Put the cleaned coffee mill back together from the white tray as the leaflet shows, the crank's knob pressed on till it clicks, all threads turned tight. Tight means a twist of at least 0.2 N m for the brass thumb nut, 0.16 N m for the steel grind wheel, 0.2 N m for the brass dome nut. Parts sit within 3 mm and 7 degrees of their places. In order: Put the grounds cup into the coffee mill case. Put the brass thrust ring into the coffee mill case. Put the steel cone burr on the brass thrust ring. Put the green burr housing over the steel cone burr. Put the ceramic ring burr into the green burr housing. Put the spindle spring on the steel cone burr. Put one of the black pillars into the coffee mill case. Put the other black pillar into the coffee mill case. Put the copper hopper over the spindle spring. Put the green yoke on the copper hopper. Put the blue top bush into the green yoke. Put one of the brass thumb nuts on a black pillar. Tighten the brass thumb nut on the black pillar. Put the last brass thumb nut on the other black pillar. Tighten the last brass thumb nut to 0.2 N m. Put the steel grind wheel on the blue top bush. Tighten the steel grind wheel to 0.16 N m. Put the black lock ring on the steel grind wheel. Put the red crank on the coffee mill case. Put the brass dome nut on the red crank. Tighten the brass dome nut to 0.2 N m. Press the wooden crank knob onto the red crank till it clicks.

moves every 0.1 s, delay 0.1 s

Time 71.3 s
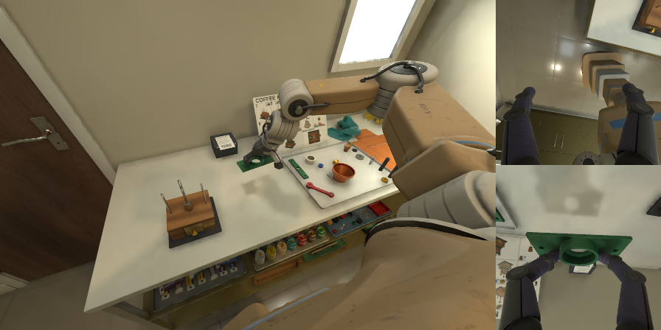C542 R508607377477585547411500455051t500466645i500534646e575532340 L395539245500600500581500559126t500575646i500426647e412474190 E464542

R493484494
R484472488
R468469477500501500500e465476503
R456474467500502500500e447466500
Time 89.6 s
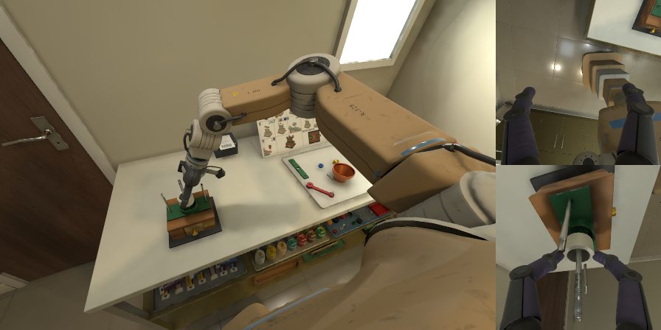C542 R451612337460591496509500400041t500471646i500529646e531529338 L396539245500600500581500559126t500575646i500426647e413474190 E464542

R501506499
R502513499500500501500
R502513499
R502509499
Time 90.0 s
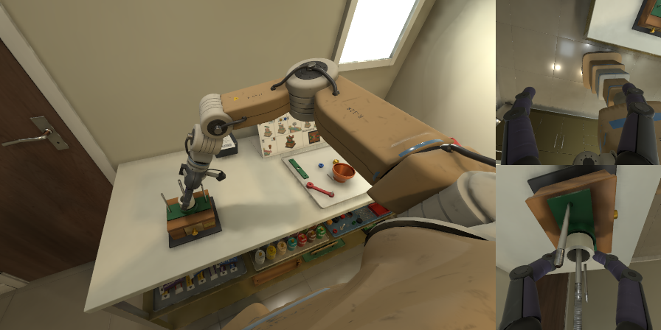C542 R451615337459591496509500400041t500471646i500529646e531531338 L396539245500600500581500559126t500575646i500426647e413474190 E464542

R501507500
R501506499
R501504499
hold
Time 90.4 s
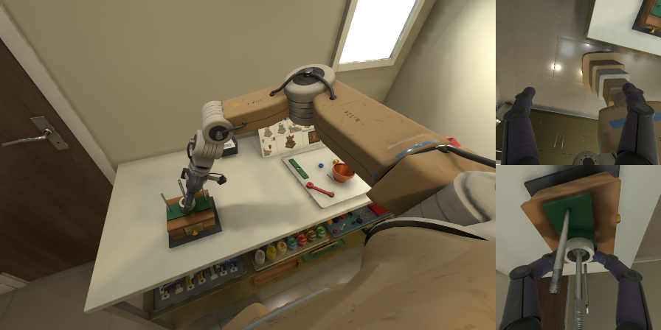C542 R451619337459591496509500400041t500471646i500529646e531534338 L396539245500600500581500559126t500575646i500426647e413474190 E464542

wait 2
Rt500511497i500483495
Rt500501500i500499500
Rt500498500i500502500
Rt500496500i500504500
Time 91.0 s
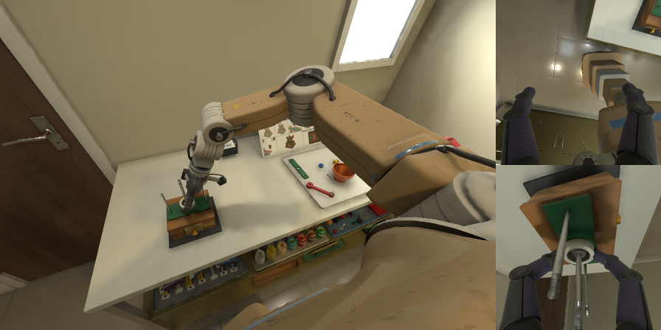C542 R451619337459591496509500400044t500470646i500530646e531534338 L396539245500600500581500559126t500575646i500426647e413474190 E464542

Rt500494500i500505500
Ri500505500
Ri500503500
hold
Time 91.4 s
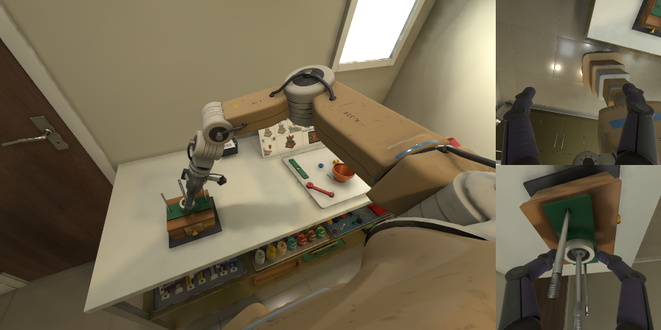C542 R451619337459591496509500400055t500464646i500535646e531534338 L396539245500600500581500559126t500575646i500426647e413474190 E464542

R504495499
R509487500
R518480501
R529476502
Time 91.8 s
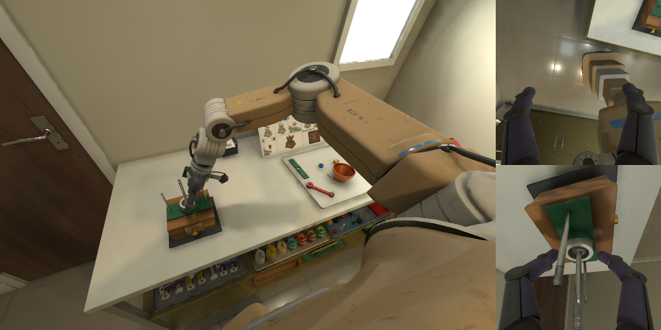C542 R453616337459591496509500400056t500463646i500536646e533533339 L396539245500600500581500559126t500575646i500426647e413474190 E464542

R536474502
R538473502
R534475502
R527481502
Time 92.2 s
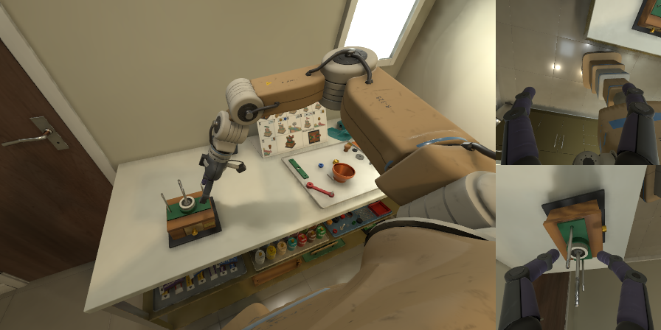C542 R467606339458591496508500400056t500463646i500536646e547527341 L396539245500600500581500559126t500575646i500426647e413474190 E464542

R518487501
hold
R502497499
R500498499
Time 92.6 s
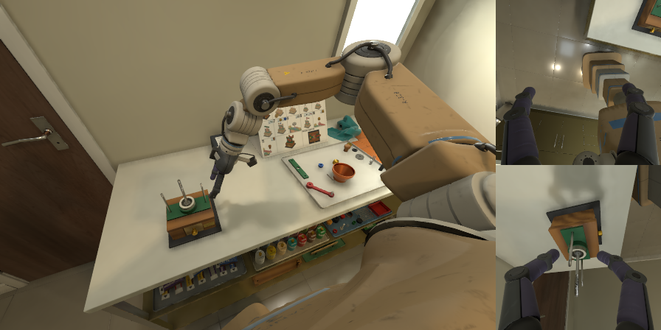C542 R473602339459591496509500400056t500463646i500536646e555524341 L395539245500600500581500559126t500575646i500426647e413474190 E464542

hold
hold
R512501507501504501500t500506500i500494500
R525503517501509502500t500512500i500488500e525503500
R538506526500513502500t500512500i500488500
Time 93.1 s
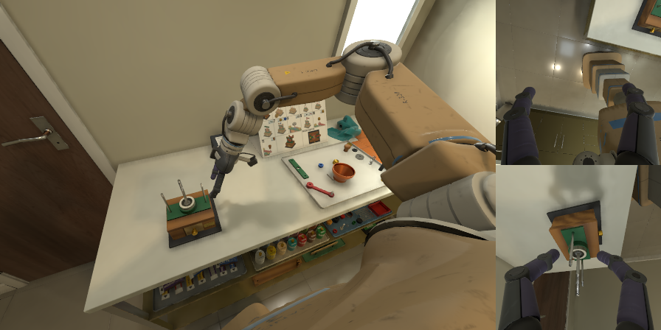C542 R475602341458591497507500400054t500464646i500535646e557524341 L396539245500600500581500559126t500575646i500426647e413474190 E464542

R546507532501516503500t500503499i500495499
R550509535501517503500t500510497i500485496
R550509536501518503500t500504499i500494499
R550509536501518503500t500512497i500485495
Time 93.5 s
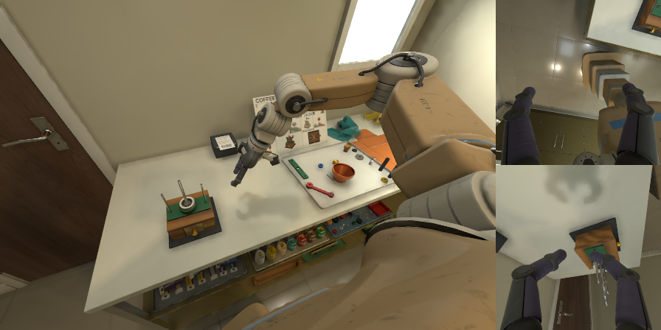C542 R492605354455589507485501401031t500475645i500523645e575529339 L395539245500600500581500559126t500575646i500426647e412474190 E464542

R549508534502518503500t500497502i500504502
R550508535502518503500i500506502
R549507536501518503500
R549508535501518503500
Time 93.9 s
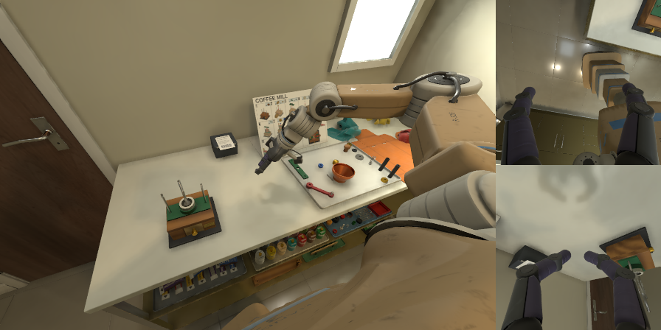C542 R513609370454587521460501408023t500479645i500518645e593535332 L395539245500600500581500559126t500575646i500426647e412474190 E464542

R549508535502517503500i500502501
R549508535502516502500
R549507536503516502500
R548508535503515502500
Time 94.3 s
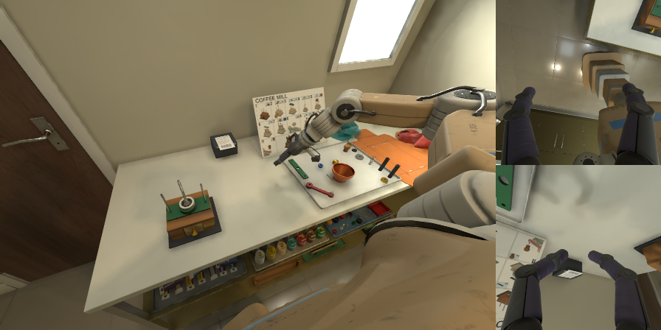C542 R533614385457584532439500421029t500477646i500523647e602540326 L395539245500600500581500559126t500575646i500426647e412474190 E464542

R549508535503515501500
R549507536503515501500
R548507535503515501500
R549508536503515501500e493501506
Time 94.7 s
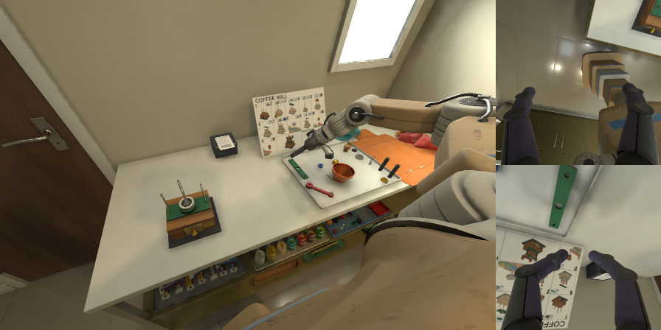C542 R554617401463582544424500435030t500477646i500523647e605542324 L395539245500600500581500559126t500575646i500426647e412474190 E464542

R548508536503515501500e488501510
R547506536503515502500e483502513
R544506533503514501500e480508515
R536504527503512501500
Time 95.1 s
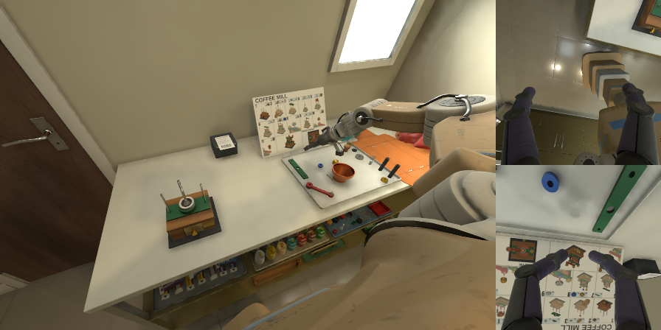C542 R575621416471580553412500453030t500477646i500523647e601542327 L395539245500600500581500559126t500575646i500426647e412474190 E464542

R524503519502509501500
R512501509
hold
hold
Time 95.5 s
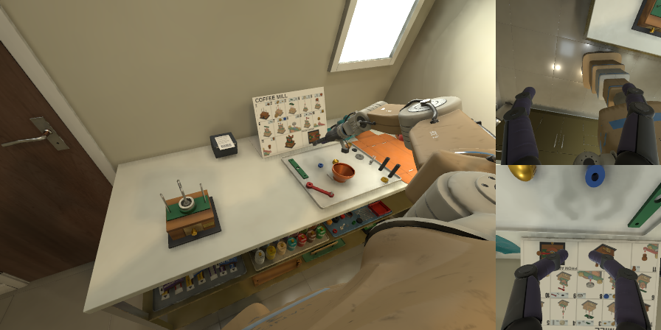C542 R586623425477578558407499464030t500477646i500523647e594546331 L395539245500600500581500559126t500575646i500426647e412474190 E464542

hold
hold
hold
R498497498
hold
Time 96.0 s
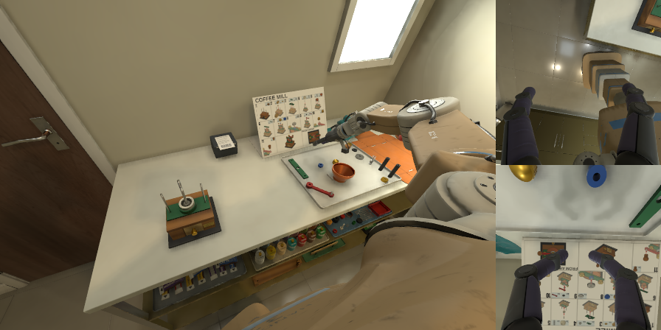C542 R587623426477578558407500464030t500477646i500523647e594546331 L395539245500600500581500559126t500575646i500426647e412474190 E464542

R498497497
hold
hold
hold
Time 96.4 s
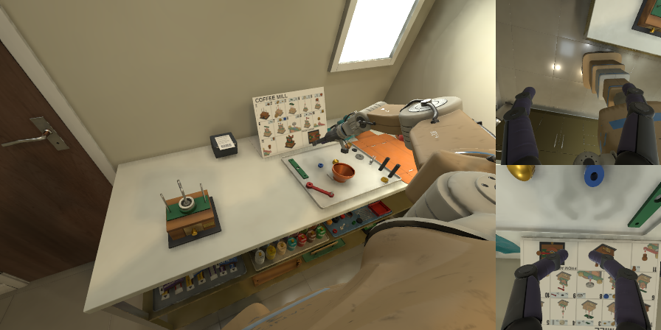C542 R586623425477578558407500464030t500477646i500523647e595546331 L395539245500600500581500559126t500575646i500426647e412474190 E464542

B499496493
B498487478
R502498499 B497478462
B496474455
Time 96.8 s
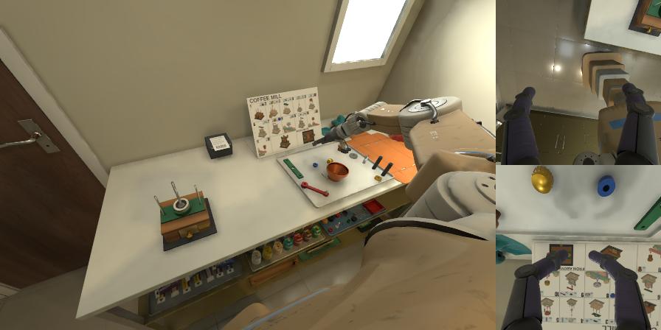C542 R587622426478578559407500464030t500477646i500523647e594546333 L396539245500600500581500559126t500575646i500426647e413474189 E464542

B497478462
B499487478
B503491485
B510485475
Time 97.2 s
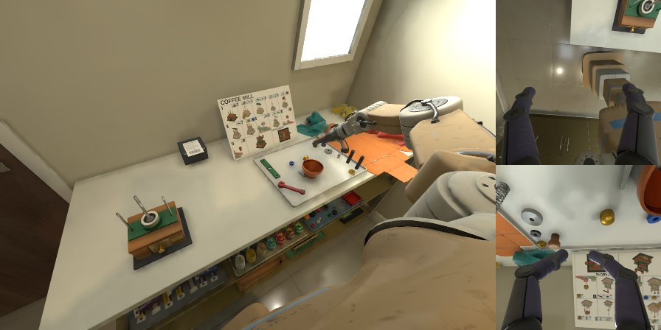C542 R585624425477578558407499464030t500477646i500523647e592546330 L394538245499600499581501558126t500575646i500426647e410474189 E464542

B517476461
B519472456
B516477464
B509488481
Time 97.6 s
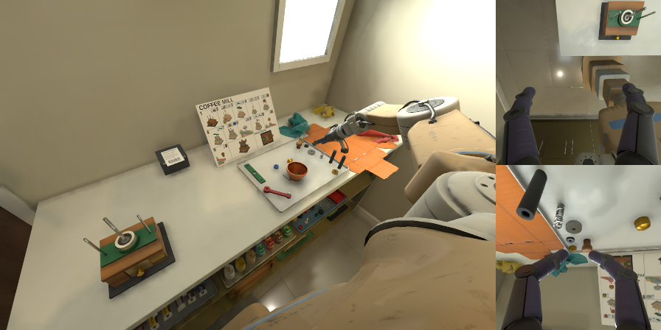C542 R586624425478578558407500464030t500477646i500523647e592546331 L395539245500600499581500559126t500575646i500426647e412474187 E464542

hold
hold
hold
hold
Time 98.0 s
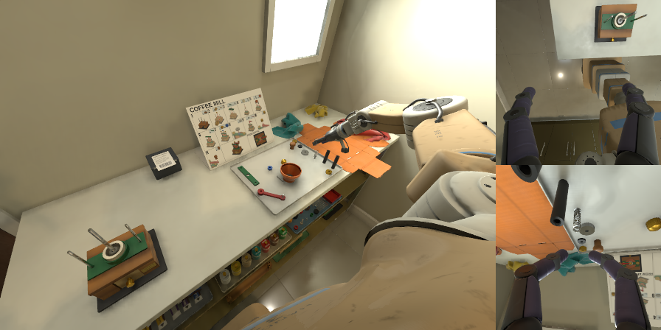C542 R586622425477578559407500464030t500477646i500523647e596545331 L395539244500600500581500559126t500575646i500426647e412474190 E464542

hold
hold
hold
hold
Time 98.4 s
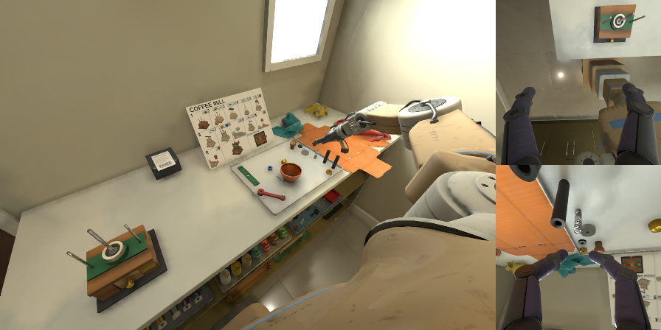C542 R586623425477578558407500464030t500477646i500523647e594546331 L395539245500600500581500559126t500575646i500426647e412474190 E464542

hold
hold
R501509498
R502519497
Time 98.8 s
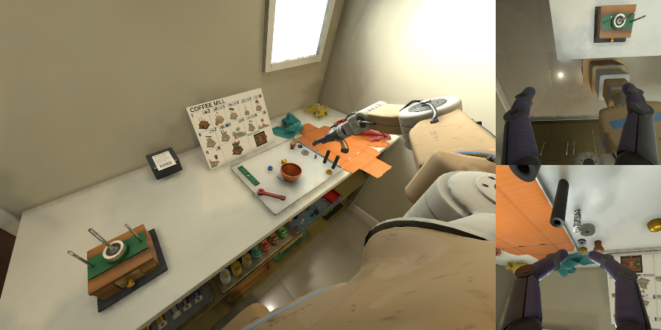C542 R586623426477578558407500464030t500477646i500523647e595546331 L395539245500600500581500559126t500575646i500426647e412474190 E464542

R502525498501500500500
R501524498
R500520498
R500512498
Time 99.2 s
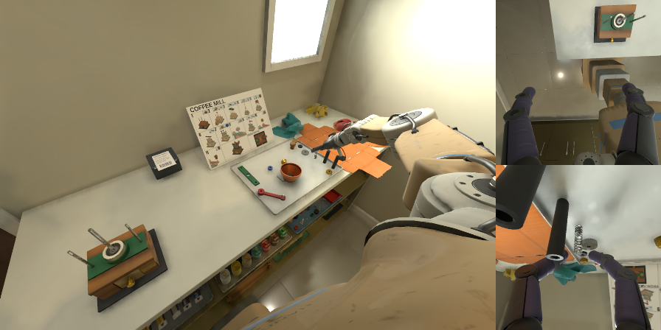C542 R587635425477578559407500464030t500477646i500523647e590555332 L395539245500600500581500559126t500575646i500426647e412474190 E464542

R499505498
hold
hold
hold
hold
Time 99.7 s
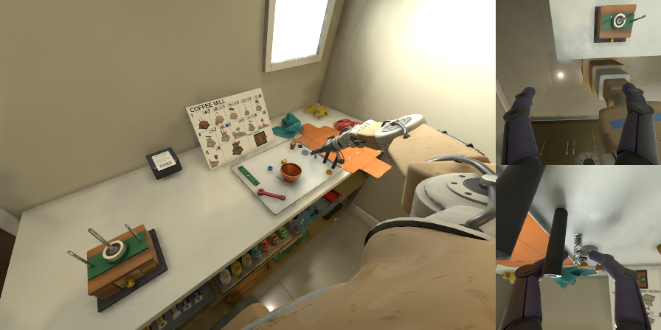C542 R587637425477578559407500464030t500477646i500523647e589557333 L395539245500600500581500559126t500575646i500426647e412474190 E464542

hold
Rt500505500i500495500
hold
Rt500505500i500494500
Rt500505500i500494500
Rt500505500i500494500
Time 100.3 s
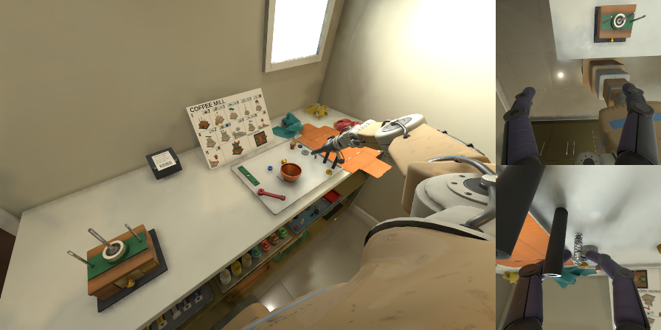C542 R587637425477578559407500464019t500482646i500518647e589557333 L395539245500600500581500559126t500575646i500426647e412474190 E464542

Rt500505500i500494500
Rt500505500i500494500
Rt500502499i500496498
Rt500505498i500491496
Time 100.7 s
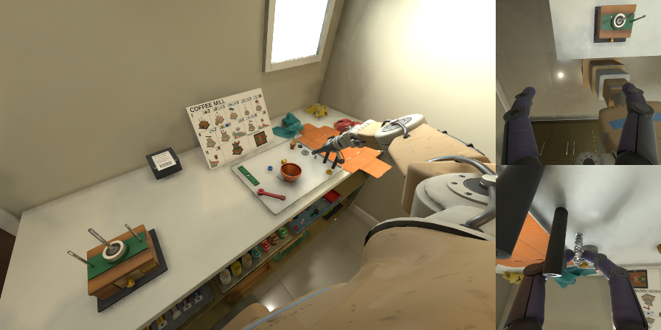C542 R587637425477578559407500464011t500486647i500514648e589557333 L395539245500600500581500559126t500575646i500426647e412474190 E464542

Rt500508496i500487494
R500493498
R500483498t500510496i500487495
R497474496
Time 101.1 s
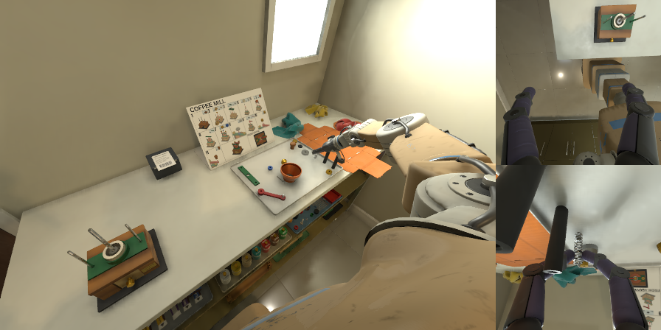C542 R587636425477578559407500464009t500487646i500512646e589556332 L395539245500600500581500559126t500575646i500426647e412474190 E464542

R492467493500499500500t500509497
R479468486500496500500
R462476476500491500500
R449481469500488500500
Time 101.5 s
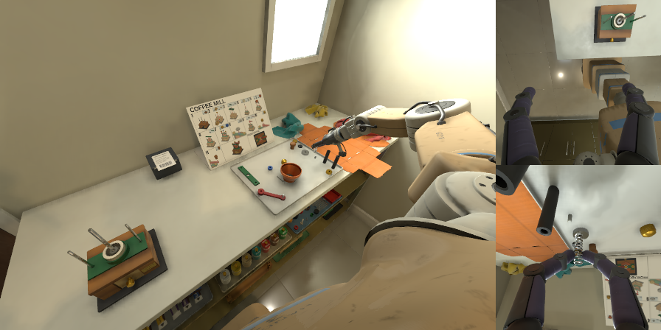C542 R581624422475577558408500461009t500487646i500513647e597546330 L395539245500600500581500559126t500575646i500426647e412474190 E464542

R445483467499487500500
R444483467499488500500
R445483468500488500500
R445483468500487500500
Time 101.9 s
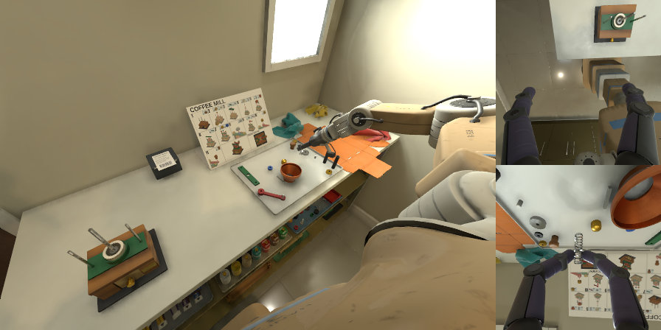C542 R558618409466578553416501446009t500487646i500513647e604542324 L395539245500600500581500559126t500575646i500426647e412474190 E464542

R445483468499487501500e496494505
R444483467499488501500e492493507
R444483467500488501500e488492510 Le499500502
R446484468500488500500
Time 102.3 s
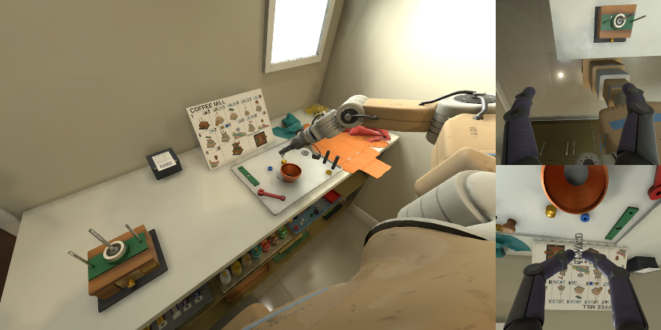C542 R535612396458578547426500432009t500487646i500513647e603541325 L395539245500600500581500559126t500575646i500426647e412474190 E464542

R446483468500487500500
R447484468499487500500
R447484467499488500500
R446483465500488501500e471487516
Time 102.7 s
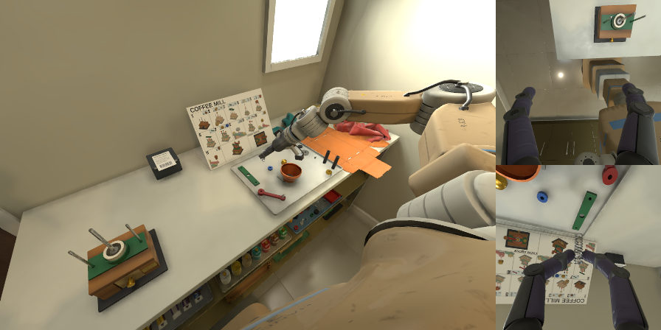C542 R513605383450578538440500420009t500487646i500513647e597538330 L395539245500600500581500559126t500575646i500426647e412474190 E464542

R447483464500488501500
R448482463500488500500
R448483462499489500500
R449483461500489500500
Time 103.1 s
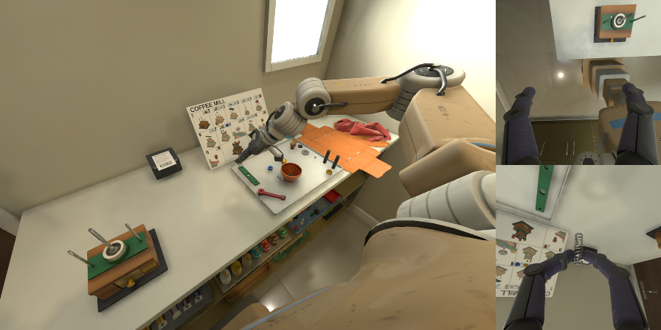C542 R491599368444578530453501411009t500487646i500513647e584532336 L395539245500600500581500559126t500575646i500426647e412474190 E464542

R451483459500490500500e459483509
R452483458500490500500
R452483457500490501500
R452483457500490501500
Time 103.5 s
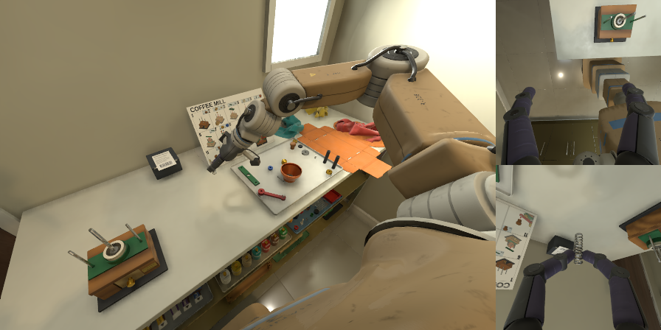C542 R470592351441578521467500406009t500487646i500513647e567525340 L395539245500600500581500559126t500575646i500426647e412474190 E464542

R454483458500490500500e453486497
R454484458500490500500e452485493
R454483458500490500500e453487490
R454484459499490500500e453491487
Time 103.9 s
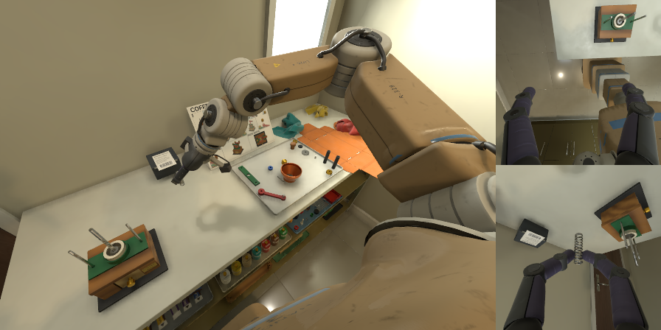C542 R450586334438578513480500402009t500487646i500513647e547519339 L395539245500600500581500559126t500575646i500426647e413474190 E464542

R454484459499490500500e454491483
R454484458500490501500e454491479
R455483458500490501500
R455483459500490501500
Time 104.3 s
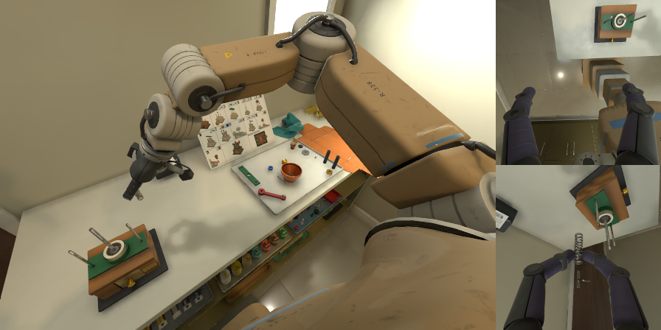C542 R431580316437578503495500400009t500487646i500513647e528515332 L396539245500600500581500559126t500575646i500426647e413474190 E464542

R455484459500489501500
R463493466500491501500
R478509478
R490515489
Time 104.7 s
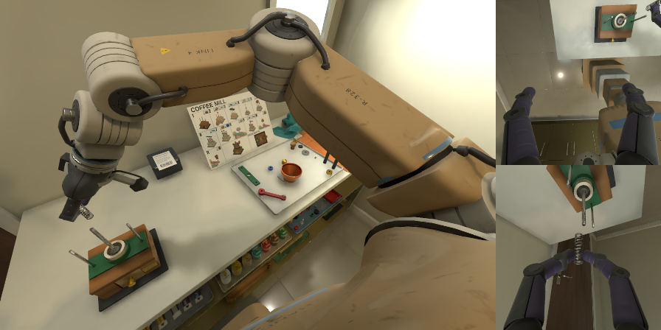C542 R414576301438578495508500400009t500487646i500513647e511514321 L396539245500600500581500559126t500575646i500426647e413474190 E464542

R498508497
hold
hold
hold
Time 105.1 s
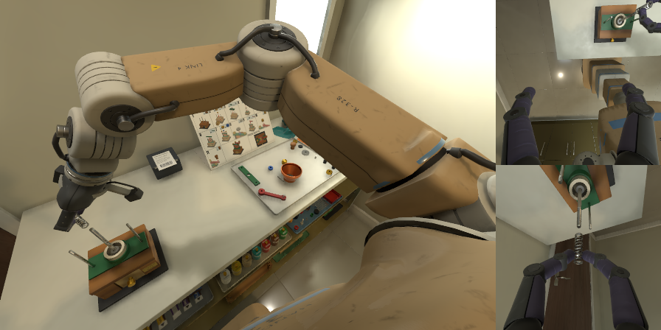C542 R412580299437578495508500400009t500487646i500513647e508517319 L396539245500600500581500559126t500575646i500426647e413474190 E464542

hold
R502499500
R503499501
R504500501
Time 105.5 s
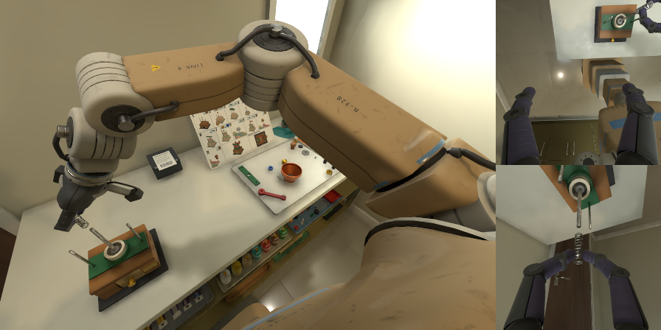C542 R412580299437578495508500400009t500487646i500513647e508517319 L396539245500600500581500559126t500575646i500426647e413474190 E464542

R504499501
hold
hold
hold
R500505499
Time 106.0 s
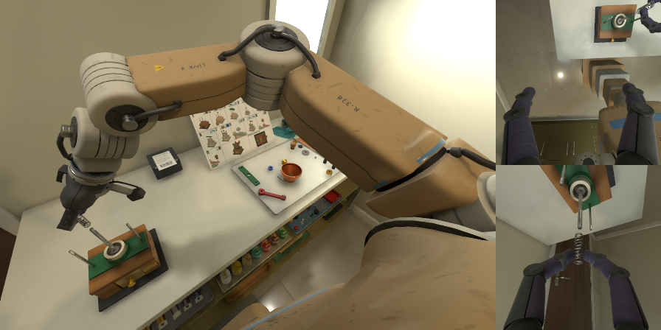C542 R412580300437578495508500400009t500487646i500513647e509517320 L396539245500600500581500559126t500575646i500426647e413474190 E464542

R499511499501500500500
R500511499
R501507500
hold
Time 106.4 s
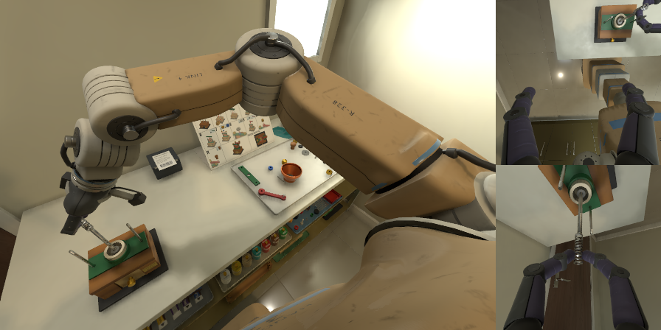C542 R412584300437578495508501400009t500487646i500513647e507519320 L396539245500600500581500559126t500575646i500426647e413474190 E464542

R503502500
hold
hold
R501508499
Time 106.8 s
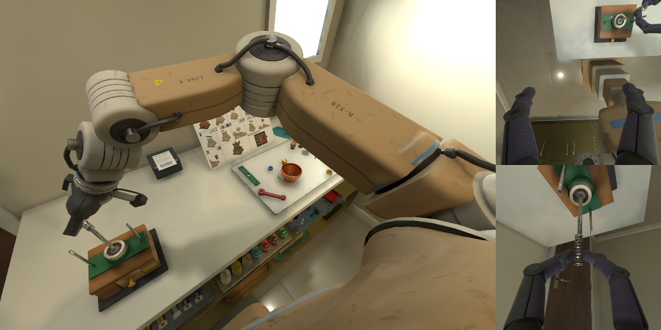C542 R412585300437578495508501400009t500487646i500513647e507520320 L396539245500600500581500559126t500575646i500426647e413474190 E464542

R501517499
R502522500e498512502
R502520500
R501517500
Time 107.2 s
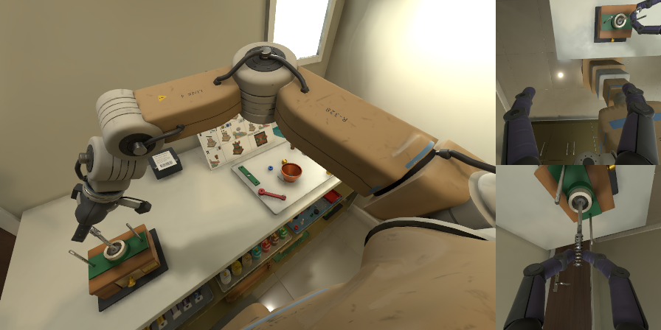C542 R412592300437578495508501400009t500487646i500513647e506523321 L396539245500600500581500559126t500575646i500426647e413474190 E464542

R500511499
R500505499
hold
hold
